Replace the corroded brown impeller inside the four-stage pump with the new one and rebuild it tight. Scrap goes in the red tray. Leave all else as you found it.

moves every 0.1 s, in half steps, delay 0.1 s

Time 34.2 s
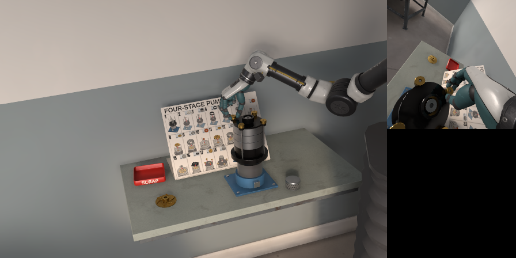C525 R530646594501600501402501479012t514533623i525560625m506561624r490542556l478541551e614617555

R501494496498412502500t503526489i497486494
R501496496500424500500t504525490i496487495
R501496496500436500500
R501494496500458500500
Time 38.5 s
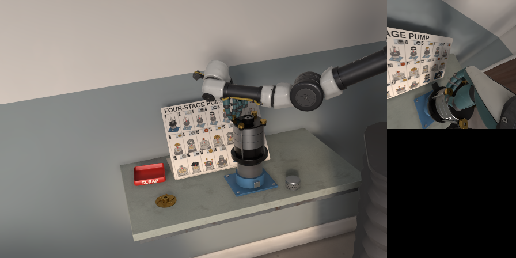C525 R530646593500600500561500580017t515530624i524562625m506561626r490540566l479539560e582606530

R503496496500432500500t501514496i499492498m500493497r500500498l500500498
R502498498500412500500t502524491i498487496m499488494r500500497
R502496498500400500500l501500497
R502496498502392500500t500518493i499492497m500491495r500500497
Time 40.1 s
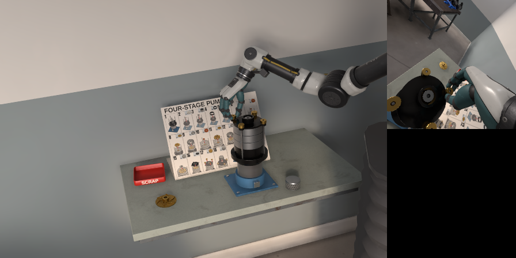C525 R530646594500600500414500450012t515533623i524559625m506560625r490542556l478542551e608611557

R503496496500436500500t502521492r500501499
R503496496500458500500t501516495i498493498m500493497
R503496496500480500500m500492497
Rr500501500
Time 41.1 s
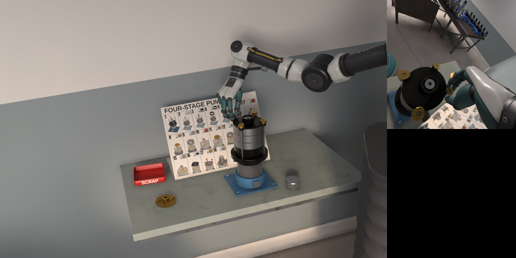C525 R530646594500600500433500426015t515530624i524561625m506561626r490542556l478542551e598600557

R503496496502524500500t500495500i500507500m500507500r500499502l500499501
R503496496502548500500t500495500i500507500m500507500l501498505
R503496496500568500500t500498500i500504500m500504500r500499506l500499503
R503496496500582502500r500499504l501498506
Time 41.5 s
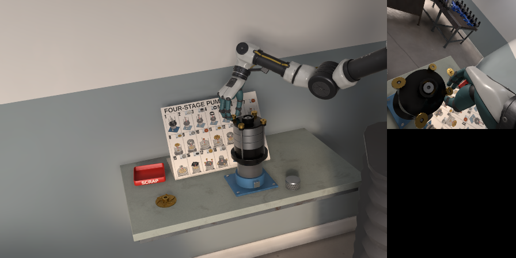C525 R530646594500600500415500447028t515526624i524568625m506568625r490541559l478540554e607610557

R503496496500594500500
R501496494500604500500r500500502
R499496494500610502500r500500502l500500502
R499498496500614502500r500500502
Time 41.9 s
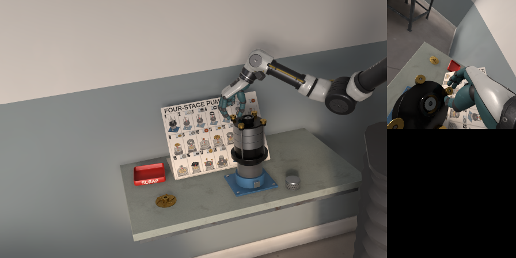C525 R530646593500600500401500512027t515526624i524568625m506568625r490541563l479539558e617623551

R498498498500614500500r500500502
R500496498500614500500r500500502
R501496496500614498500r500500502
R501496496500612498500
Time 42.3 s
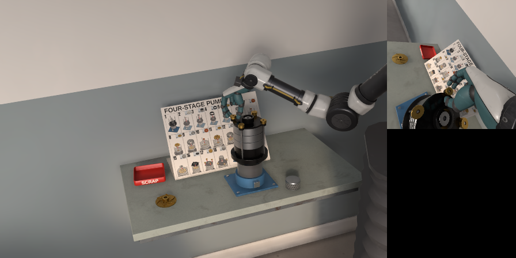C525 R530646593499600500436500577027t515526624i524568625m506568625r490540565l478539559e610628537

R501498496500614498500
R500498498500616498500
R500498498500616498500
R501494496500608498500
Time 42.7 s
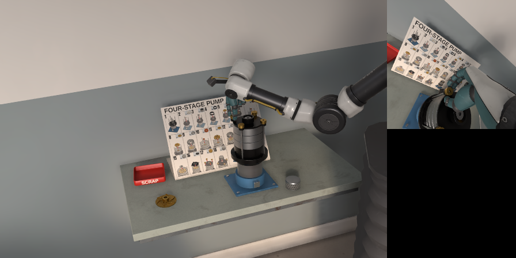C525 R530646594499600500508500600027t515526624i524568625m506568625r490540566l478539559e595621529

R501494496500596498500
R501494496500584498500
R503496496500564500500
R503496496500534500500
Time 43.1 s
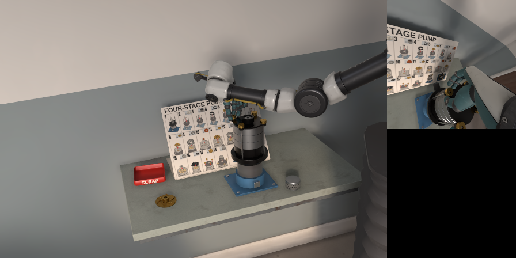C525 R529646593500600500561500579027t515526624i524568625m506568625r490540566l478539559e582606530

hold
hold
hold
R503496496500500500500t500504501i500496501m500495500
hold
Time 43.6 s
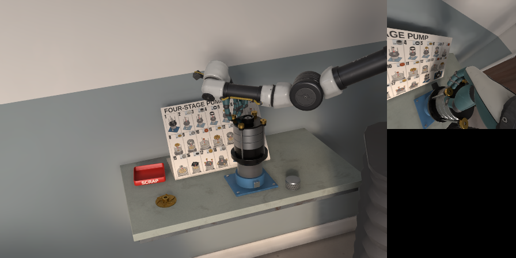C525 R530646593500600500565500576027t515526624i524568625m506568625r490540566l478539559e581604530

Rt500504500i500495500m500495500
R500496498500498500500t500506500i500494500m500495500
R500496498500492500500t501508498i499495499m500497499
R502496498500480500500t502517495i499492497m500493497r500500498l501500498
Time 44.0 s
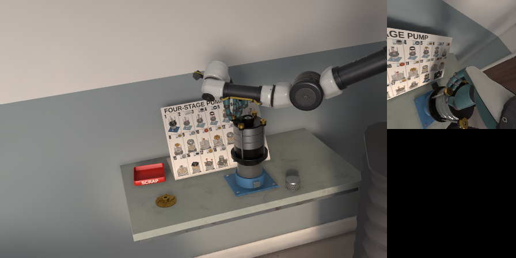C525 R530646593500600500564500577016t514530625i524562626m506562626r490540566l478539559e581604530

R503496496500456500500t503525490i498488495m500489494r500500497
R502494498500432500500l501500497
R504494499502412500500t502525490i498488496m500488495r500500497
R504494499502398502500t502525490r500500497l501500498
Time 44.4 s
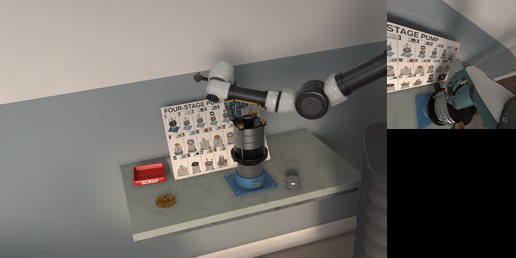C525 R529646593500600499536501593012t515533624i524560625m506561625r490540563l479539557e590616529

R502494498502390502500l500500498
R502494500500388500500t502524490m499490495r500500497l500500498
R500494500500388500500t502521491i497489496l500500498
R500496500500388500500t501520493i497490497m499491496r500501497l500501498
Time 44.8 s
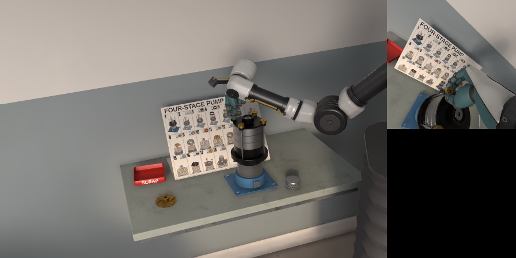C525 R530646593500600500464500593012t515533624i525560625m506560625r491540560l479539554e605627533

R500494498500388502500t501519493i498491497m500492497l500501498
R500494498500386502500t501521492i498490496m500492496
R500496498500384502500r499501499l500501499
R500496498500386502500
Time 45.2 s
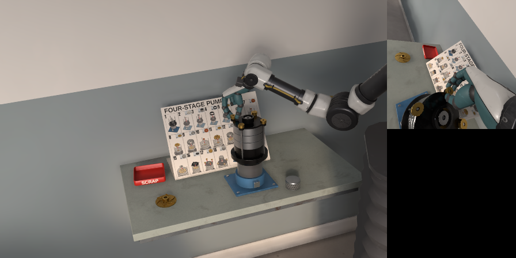C525 R530646593500600500410500544012t515533624i524561625m506560625r491541557l479540552e616626547

R500494498498388500500t502522491i498489496m500490496r499501499l500501499
R500494498498390500500t502524490i498488495m500489495r500501499l500501499
R500494498498398502500t502524490
R501494496498410502500r500501499
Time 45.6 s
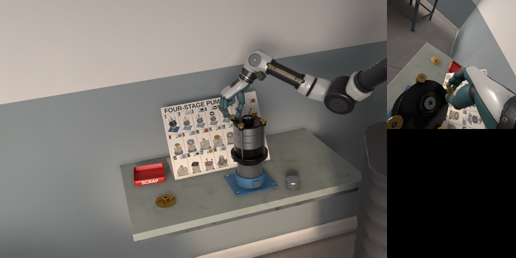C525 R530646594501600501404501471012t515534624i524560625m506561624r490542556l478542551e612614556

R501494496500424500500
R501494496500434500500
R501494494500456500500
R501494494
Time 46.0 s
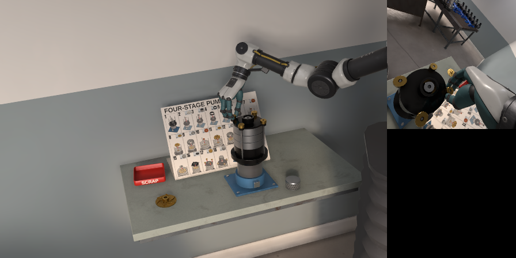C525 R530646594500600500430500428012t515534624i524560624m506561624r490543556l478542551e599601557

hold
hold
R501494494500500500500t501519493i498491497m500492496
Rt500506498i499497499m500497499
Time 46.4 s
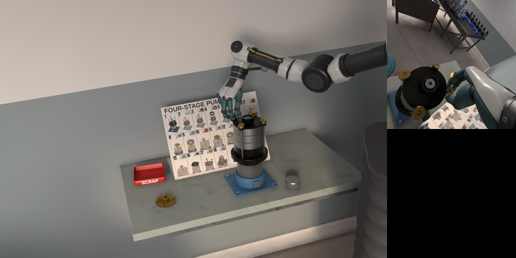C525 R530646594500600500433500426012t515533624i524560624m506560624r490543556l478542551e598600557

R501494494500504500500t500499500i500501500m500501500
R501494496502514500500t500497500i500503500m500503500
R502494498502538500500t500496500i500506500m500505500
R505496497500560500500
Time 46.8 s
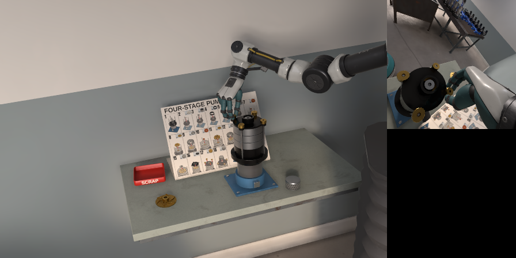C525 R529646593500600500429500429018t514530624i524562624m506562624r490543556l478542551e602604557

R505496497500574500500i500502500
R503496496500588502500t501498500i500501500m500502500r500499502l500499501
R501496496500600502500i500501501m500502501r500498506l501498505
R501498494500608502500r500499505l500498504
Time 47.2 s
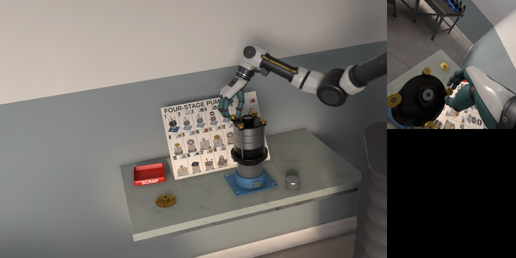C525 R530646594500600500403500475024t515527624i524566624m506566624r490542557l478541551e615618555

R501498496500610500500i500501501m501501501r500499503l501498506
R501498496500612500500i500501500r500498503
R501498496500614500500r500498504l501500504
R498496498500616500500r500499503l500500502
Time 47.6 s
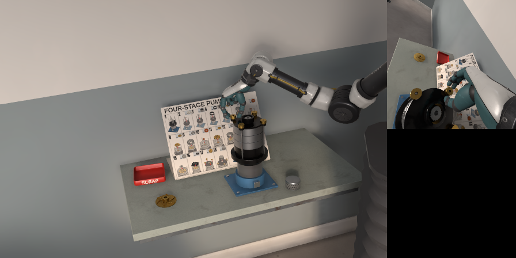C525 R530646593499600500412500547026t515526624i524567625m506568626r490540562l479539558e614627543

R500496498500614498500r500500502
R500496498500614498500r500501501
R501498496500614498500r500501501
R501498496500616498500r500501501
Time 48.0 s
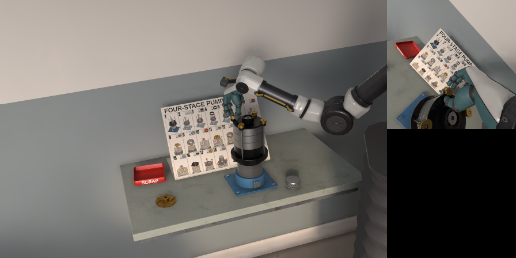C525 R530646594499600500469500595026t515526624i524568625m507568626r490540565l478539559e601625531

R501496496498612498500
R501496496500602498500
R501494496500590498500
R503496496500578498500
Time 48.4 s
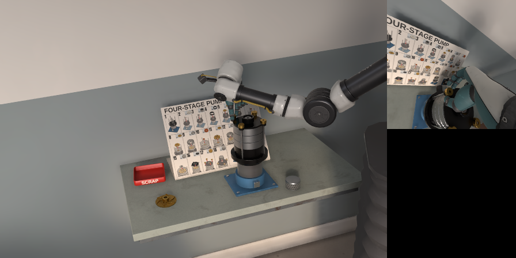C525 R529646593499600500540500592026t515526624i524568625m507568626r490540566l478539559e586612529

R503494496500550500500
R503496496
hold
hold
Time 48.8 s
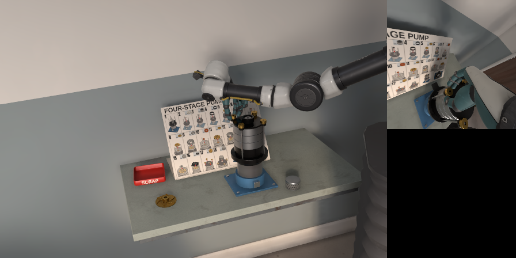C525 R530646593500600500565500576026t515526624i524568625m507568626r490540566l478539559e581604530

R502496498500500500500t500504500i500495500m500494499
hold
Rm500495500
R501496496500498500500t500503500i500495500m500496500
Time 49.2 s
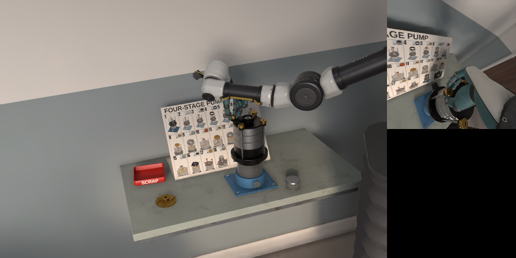C525 R530646594500600500565500576019t515529624i524564625m507563625r490540566l478539559e581604530

R501496496500492500500t500504499i499498499m500499499
R503496496500480500500t501514496i498494498m499494497r500500498l501501498
R503496496500456500500t502522492i498491496m499490495r500500497
R503496496500432500500t501517494i499492497m499492496l501501497
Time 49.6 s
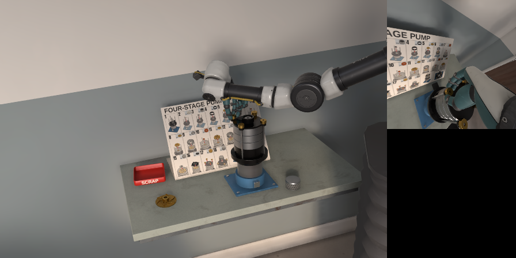C525 R529646593500600500558500582014t516532624i523561625m506561624r490540565l479539558e584609530

R502496498500412500500i499491498m500491497r500500497
R502494498500400500500i499492498r500500497l500500498
R502494498502392500500t500516495m500492497l500500498
R502496498502388500500t500519494i499491497m499491496r500500497l500500498
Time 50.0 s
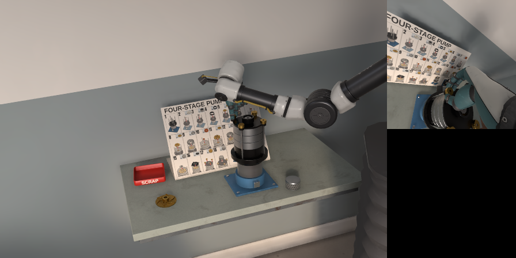C525 R530646593500600499502501600013t516532623i524560625m506561625r490540561l479540556e597623530

R502496498500386502500t501522492i498490496m499489495l500501498
R502496498500386500500t501524491i498489496m500488495r500501497l500501498
R502496498500386500500l500501498
R500496498500386500500t501525490i498487495m500488494r500501498l500501498
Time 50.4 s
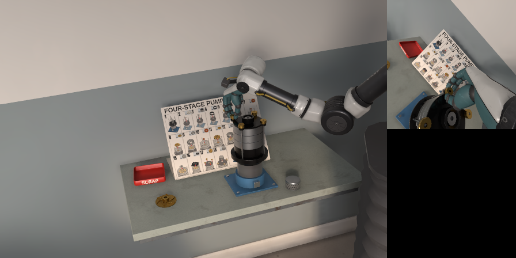C525 R530646593500600500433500574012t516533624i524560625m506560625r490541558l478541553e611628539

R501496496498386502500m499487494
R501496496498386502500
R501496496498388500500r499501499l500500499
R500496498498390500500
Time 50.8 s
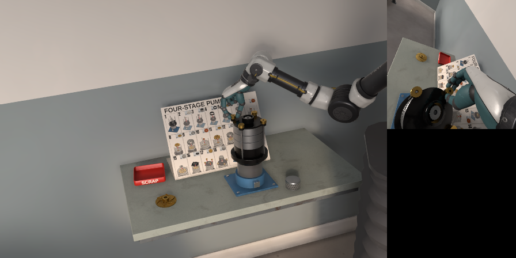C525 R530646593500600501400500506012t515533623i524559625m506560625r490541557l478542551e616621553

R500496498498398500500
R502496498498412502500
R503496496500424502500
R503496496500434500500
